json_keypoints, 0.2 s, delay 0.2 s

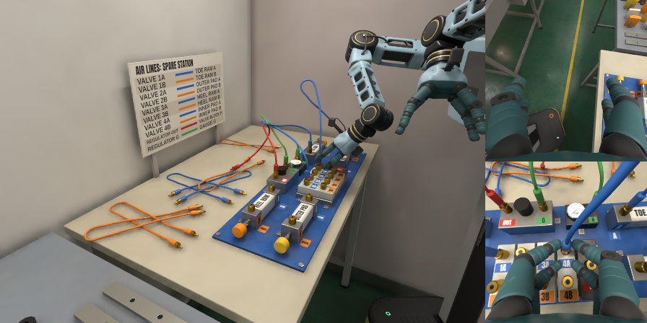R 469 -144 90, 54 -35 -77, -55 -84 0, 13, tips 18 -13 132, 19 15 131, -19 16 131, -19 -14 131. L 346 202 311, 22 60 -77, 94 -35 0, 112, tips 19 66 131, 19 -66 131, -19 -66 131, -19 66 131. Base. Camera 731 776 495, 1 -92 -40, -100 -1 -2
{"right": {"points": [405.0, -102.1, 181.6, 478.2, -130.9, 89.5, 460.3, -158.0, 89.5], "thumb": [18.4, -13.5, 131.6], "index": [18.6, 15.2, 131.3], "middle": [-18.6, 15.5, 130.7], "ring": [-18.6, -14.5, 130.9]}, "left": {"points": [319.2, 130.1, 402.7, 407.7, 179.6, 310.8, 284.2, 225.2, 310.7], "thumb": [18.6, 66.1, 131.1], "index": [18.6, -66.1, 131.0], "middle": [-18.6, -66.1, 131.0], "ring": [-18.6, 66.1, 131.0]}, "base": [0.0, 0.0, 0.000]}

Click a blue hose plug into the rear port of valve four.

{"right": {"points": [404.1, -102.8, 181.1, 476.9, -132.1, 89.0, 459.7, -158.2, 89.1], "thumb": [18.4, -12.5, 130.6], "index": [18.6, 15.3, 130.3], "middle": [-18.6, 9.6, 130.7], "ring": [-18.6, -7.0, 131.0]}, "left": {"points": [319.2, 130.2, 402.5, 407.8, 179.8, 310.7, 284.2, 225.4, 310.6]}}
